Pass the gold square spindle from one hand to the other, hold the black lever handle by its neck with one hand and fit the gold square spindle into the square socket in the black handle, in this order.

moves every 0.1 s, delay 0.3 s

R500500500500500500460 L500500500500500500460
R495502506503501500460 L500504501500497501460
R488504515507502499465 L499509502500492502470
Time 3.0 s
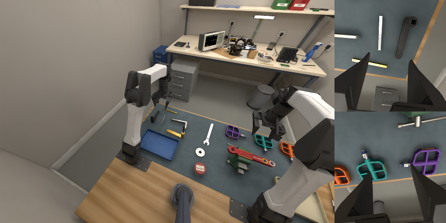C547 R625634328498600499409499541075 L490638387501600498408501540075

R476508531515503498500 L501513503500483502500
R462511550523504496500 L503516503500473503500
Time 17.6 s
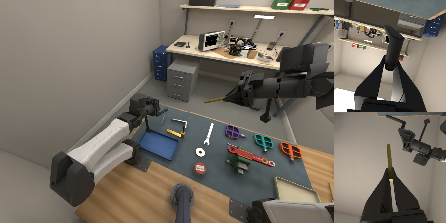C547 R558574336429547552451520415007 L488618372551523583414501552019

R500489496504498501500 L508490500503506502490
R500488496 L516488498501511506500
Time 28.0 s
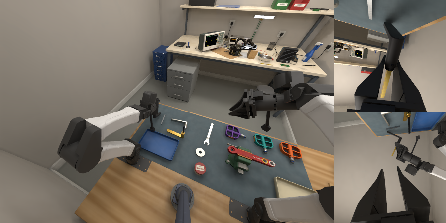C547 R574597339424550541455505411026 L482633380518547586402502520019

L499521489
L500512496
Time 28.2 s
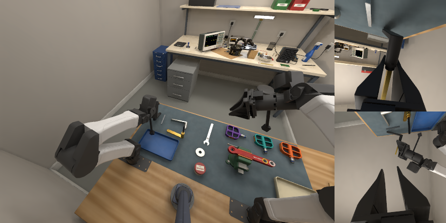C547 R574597339424550541455505411026 L481636377519546587402502520019

L501507500
L500508500
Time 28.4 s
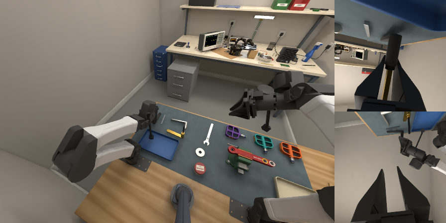C547 R574597339424550541455505411026 L481642373519546587402502520019

L500508500
hold
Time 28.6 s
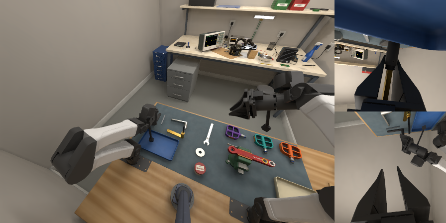C547 R574597339424550541455505411026 L481644372519544588402502520019

hold
L499507498499499500526
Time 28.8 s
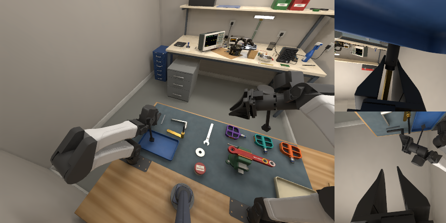C547 R574597339424550541455505411026 L481644372518542589402503519019

L498507498
hold
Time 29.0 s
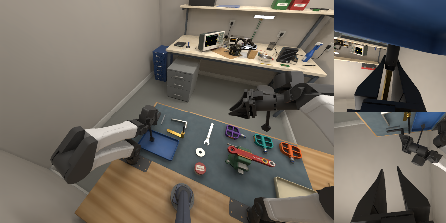C547 R574597339424550541455505411026 L481644372518541589402503519019

L498504499
L498494498500499499500
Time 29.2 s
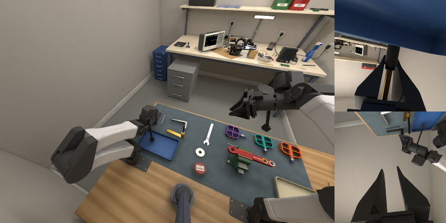C547 R574597339424550541455505411026 L481644372518541589402503519021

L498484496501499499500
L497473491
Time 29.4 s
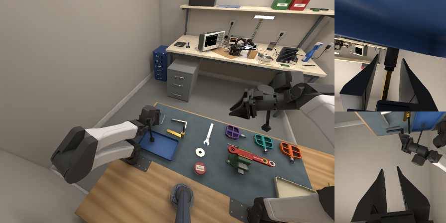C547 R574597339424550541455505411026 L481645372518542589402503518045

L496464488
L495459487
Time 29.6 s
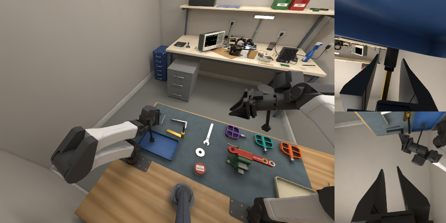C547 R574597339424550541455505411026 L481645372518541589402503518045

L492462485
L491468484495498504500
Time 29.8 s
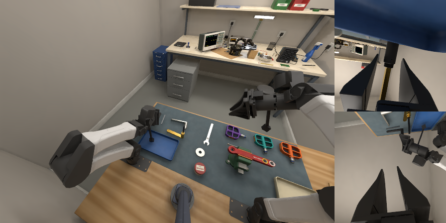C547 R574597339424550541455505411026 L481642372519540590402504519045

L491471484493498505500
L491471485493498505500
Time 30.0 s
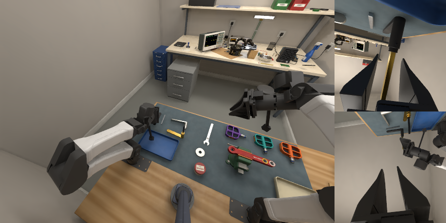C547 R574597339424550541455505411026 L481634371520537591402506519045

L491470487
L491473488
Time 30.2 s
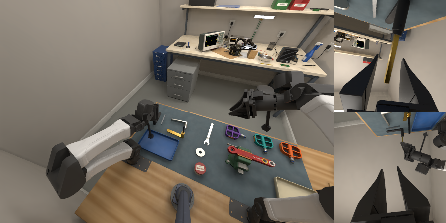C547 R574597339424550541455505411026 L481627370520536591402506519045

L492479489
L492486491
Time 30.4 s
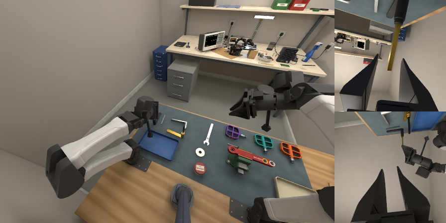C547 R574597339424550541455505411026 L481622368520538590402505519045

L492491493
hold
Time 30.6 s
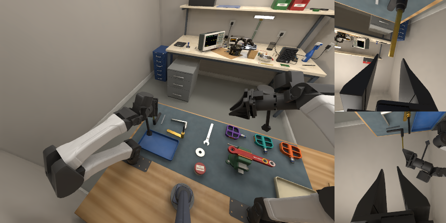C547 R574597339424550541455505411026 L481617367520539590402505519045

hold
hold
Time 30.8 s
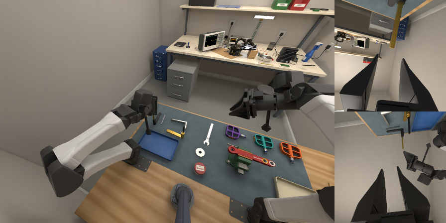C547 R574596339424550541455505411026 L480614366519540589402505519045

hold
L498491499500499500500
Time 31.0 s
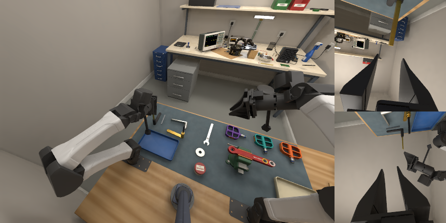C547 R574596339424550541455505411026 L480614366518542589402504519045

L498485500499499500500
L498473500
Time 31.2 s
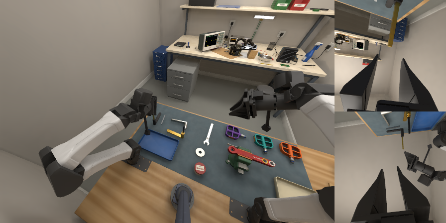C547 R574596339424550541455505411026 L479614365518543589402503519045

L498462500
L499461499
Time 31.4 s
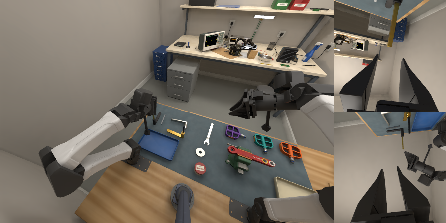C547 R574596339424550541455505411026 L479614365518543588402503518045

L498467498
L496479496
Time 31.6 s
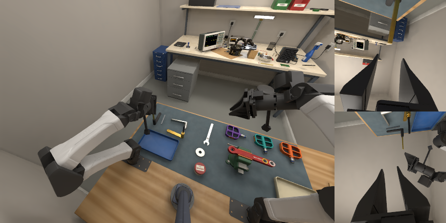C547 R574596339424550541455505411026 L479612366518543589402503518045

L496490496497499502500
hold
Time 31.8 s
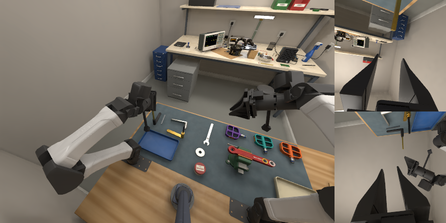C547 R574596339424550541455505411026 L480605366518542589402504518045

hold
hold
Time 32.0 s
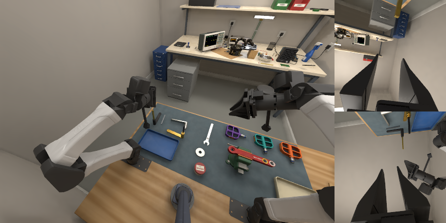C547 R574596339424550541455505411026 L480599366518541589402504518045

L497498498
hold
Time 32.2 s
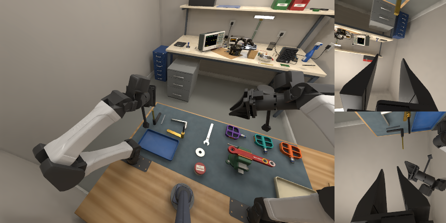C547 R574596339424550541455505411026 L479599366518542589402503518045

hold
hold
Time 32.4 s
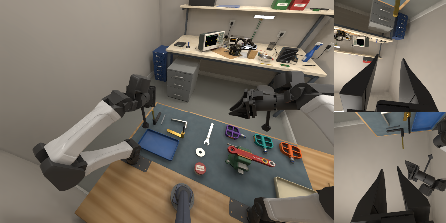C547 R574596339424550541455505411026 L479599366518543588402503518045

hold
hold
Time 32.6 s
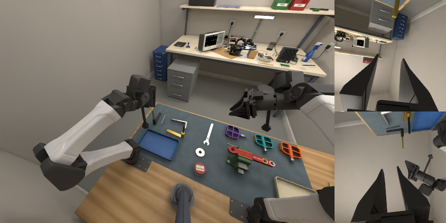C547 R574596339424550541455505411026 L479600365518543588402503518045

hold
hold
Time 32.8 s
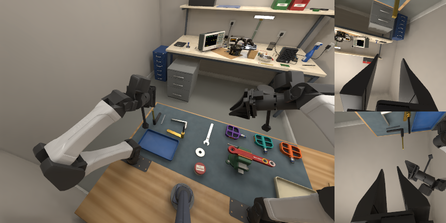C547 R574596339424550541455505411026 L479600365517544588402502518045

hold
hold
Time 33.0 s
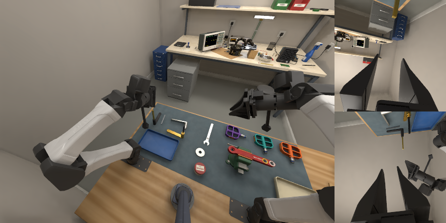C547 R574596339424550541455505411026 L479600365517544588402502518045

hold
hold
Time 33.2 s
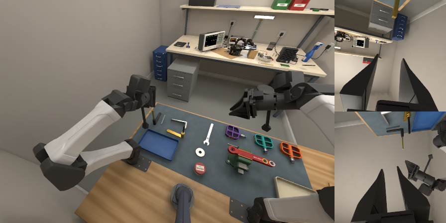C547 R574596339424550541455505411026 L479600365517544588402502518045

done
